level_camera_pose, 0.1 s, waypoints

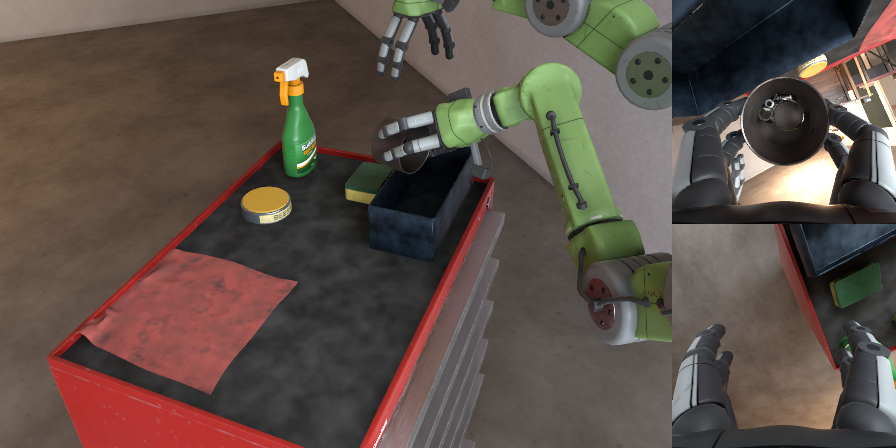R 134 451 1185, 0 100 0, -76 0 -65, 126, tips 18 -74 147, 18 74 147, -18 74 147, -18 -74 147. L 91 501 944, -73 51 44, -65 -35 -67, 71, tips 19 45 147, 18 -42 147, -18 -43 147, -18 44 147. Camera 1606, -2 57 82, 100 4 0
R533613546500600500424500435126t500500500i500500500m500500500r500500500 L523625486427551544435465433071t500500500i500500500m500500500r500500500

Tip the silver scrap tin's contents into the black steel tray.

L523626486421539547441468426057t500492500i500514499m500514499r500486499
